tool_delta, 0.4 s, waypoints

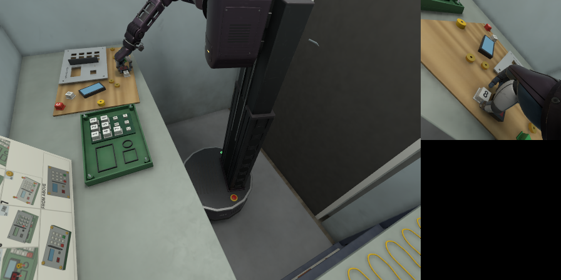R -403 609 960, 0 100 0, -87 1 -48, 21, tips 13 16 104, 13 63 105, 5 37 63, -8 34 56, -18 33 50. Base. Camera 1501, 5 77 64, 100 -7 0

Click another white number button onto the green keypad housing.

R500500510499499501501t500500500i500500500m500500500r500500499l500500500 B500500500
